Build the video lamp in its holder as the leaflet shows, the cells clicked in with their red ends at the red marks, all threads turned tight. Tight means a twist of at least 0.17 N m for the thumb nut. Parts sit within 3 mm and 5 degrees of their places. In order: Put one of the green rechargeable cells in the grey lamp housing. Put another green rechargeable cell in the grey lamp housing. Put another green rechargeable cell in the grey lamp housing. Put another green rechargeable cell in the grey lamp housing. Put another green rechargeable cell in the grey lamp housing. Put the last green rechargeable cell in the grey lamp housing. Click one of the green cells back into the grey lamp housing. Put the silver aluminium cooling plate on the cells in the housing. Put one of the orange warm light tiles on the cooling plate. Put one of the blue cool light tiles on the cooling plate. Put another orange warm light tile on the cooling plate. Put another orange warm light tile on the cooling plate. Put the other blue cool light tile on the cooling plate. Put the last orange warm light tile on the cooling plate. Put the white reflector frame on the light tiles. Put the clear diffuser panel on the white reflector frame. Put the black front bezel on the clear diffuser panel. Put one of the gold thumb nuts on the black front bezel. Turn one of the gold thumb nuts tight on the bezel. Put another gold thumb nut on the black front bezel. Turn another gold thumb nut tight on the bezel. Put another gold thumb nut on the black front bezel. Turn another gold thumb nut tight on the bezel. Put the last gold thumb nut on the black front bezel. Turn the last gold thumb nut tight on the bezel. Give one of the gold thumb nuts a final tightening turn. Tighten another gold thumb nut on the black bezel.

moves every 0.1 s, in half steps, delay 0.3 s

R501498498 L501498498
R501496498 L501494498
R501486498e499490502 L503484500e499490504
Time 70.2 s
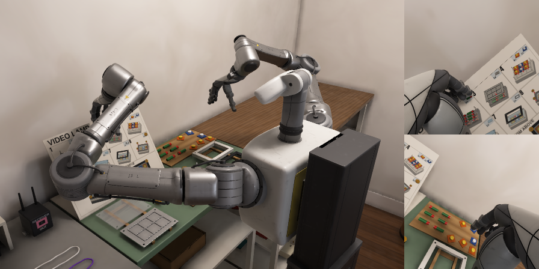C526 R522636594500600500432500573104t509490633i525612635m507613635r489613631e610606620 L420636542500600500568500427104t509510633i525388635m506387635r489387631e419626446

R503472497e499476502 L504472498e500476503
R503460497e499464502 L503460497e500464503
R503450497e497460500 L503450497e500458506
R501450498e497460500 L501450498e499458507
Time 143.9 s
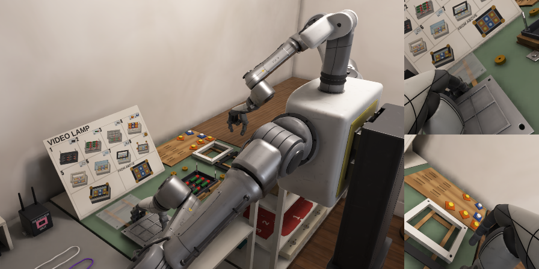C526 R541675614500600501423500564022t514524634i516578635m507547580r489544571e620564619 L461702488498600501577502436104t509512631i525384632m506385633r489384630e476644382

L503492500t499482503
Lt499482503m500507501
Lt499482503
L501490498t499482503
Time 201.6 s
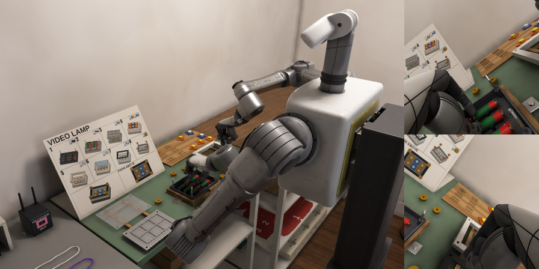C526 R525676581500600500423500564000t522547587i519551634m507547580r489543571e609612622 L495695548478596519574529439003t517461633i517431637m507453580r489457572e491679446

L495496472498500499500
L489500457498500496500
L487500444498500496500t500501500
L488498440497500497500e485492446
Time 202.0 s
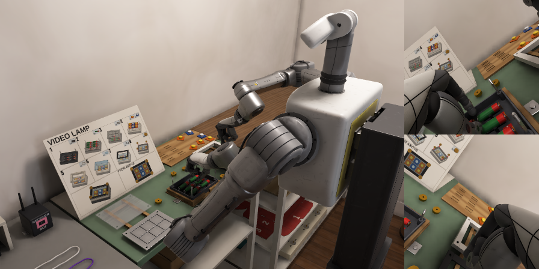C526 R525676581500600500423500564000t522547587i519551634m507547580r489543571e609612623 L495692546478596519574529439005t516463634i517431637m507453580r489457572e489679444

L488500443495500496500
L491500458
L497500476
L499500489
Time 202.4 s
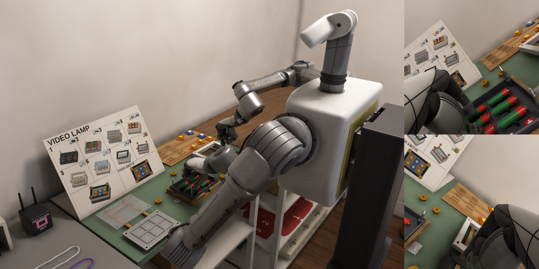C526 R525676581500600500423500564000t522547587i519551634m507547580r489543571e609612622 L493692535481597517574526438006t516464634i517431637m507453580r489457572e487678433

hold
hold
hold
L501502498
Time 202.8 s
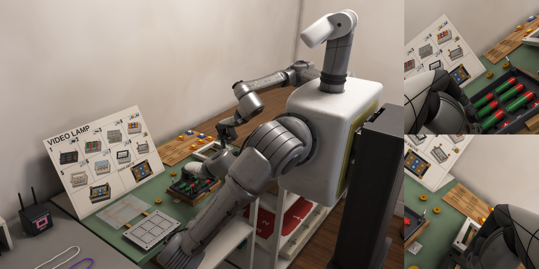C526 R525676581500600500423500564000t522547587i519551634m507547580r489543571e609612622 L492692530482597516575524438006t516464634i517431637m507453580r489457572e487677429

L500506500
L502512501
L503516500
L501514498
L500508500
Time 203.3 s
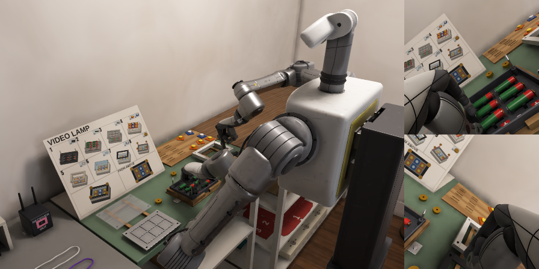C526 R525676581500600500423500564000t522547587i519551634m507547580r489543571e609612622 L492693531482597516575524438006t516464634i517431637m507453580r489457572e488678429

L497504503
L493502505
L491502505
L491502505i500499500
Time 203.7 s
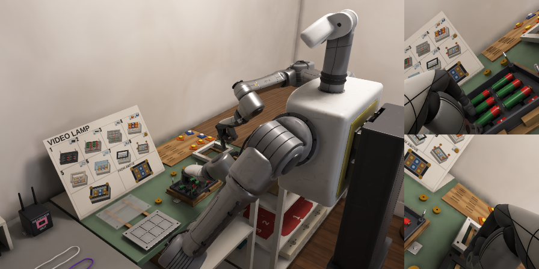C526 R525676581500600500423500564000t522547587i519551634m507547580r489543571e609612622 L492696531482597516575524438007t516465634i517431637m507453580r489457572e488678429

Lt501495499
Li500498500
Lt501492499
Lt502491499
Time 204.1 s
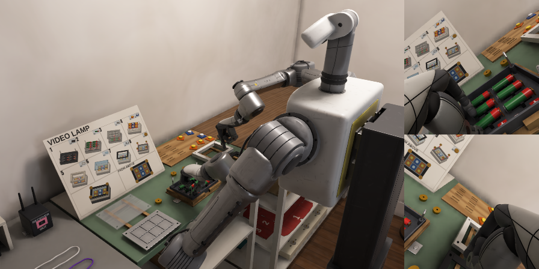C526 R525676581500600500423500564000t522547587i519551634m507547580r489543571e609612622 L491696532482597516575524438010t515469635i517434636m507453580r489457572e488678429

Lt502490498
Lt502490498i499497500
Lt502490497
L496502502t502489497i499498500
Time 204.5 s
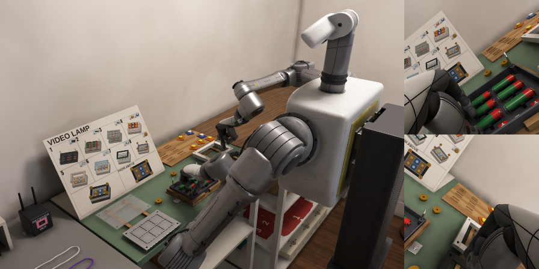C526 R525676581500600500423500564000t522547587i519551634m507547580r489543571e609612622 L491696532482597516575524438009t515469635i517435635m507453580r489457572e488678429

hold
Lt502488497
Lt502487497
Li499498501
Lt502487497
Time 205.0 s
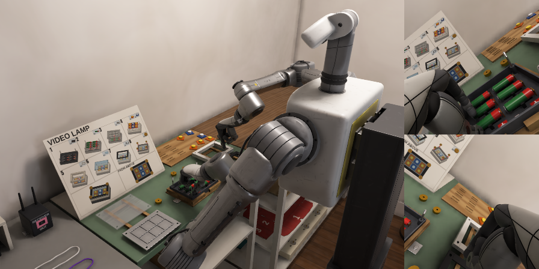C526 R525676581500600500423500564000t522547587i519551634m507547580r489543571e609612622 L491696532482597516575524438008t515468635i517434635m507453580r489457572e488678429

Lt502487497
Lt502487497i499498501
hold
hold
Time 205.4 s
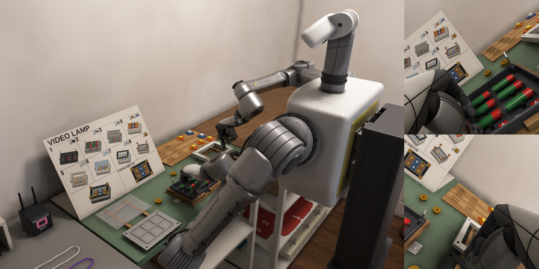C526 R525676581500600500423500564000t522547587i519551634m507547580r489543571e609612622 L491696532482597516575524438006t516466635i517434635m507453580r489457572e488678429

L503502497t502488496e496498499
L506502492
L505496494
L503486497t501496499
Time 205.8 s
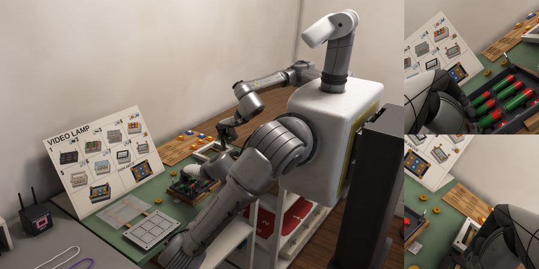C526 R525676581500600500423500564000t522547587i519551634m507547580r489543571e609612622 L491696532482597516575524438004t516464634i517434636m507453580r489457572e487678429

L501480498t500499500i500499500
L503480497t499507502i500498500
Lt498509503
L501494498t498508502
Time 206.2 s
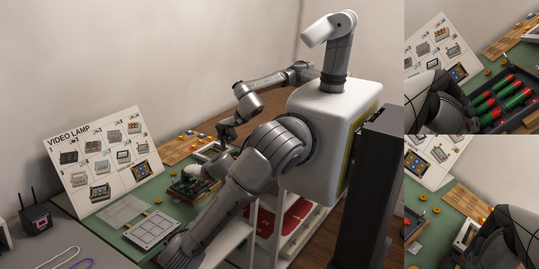C526 R525676581500600500423500564000t522547587i519551634m507547580r489543571e609612622 L491694531482597516575524438000t518454631i516433636m507453580r489457572e487678430

hold
hold
R503498503 L500488497
R507498511 L500474497
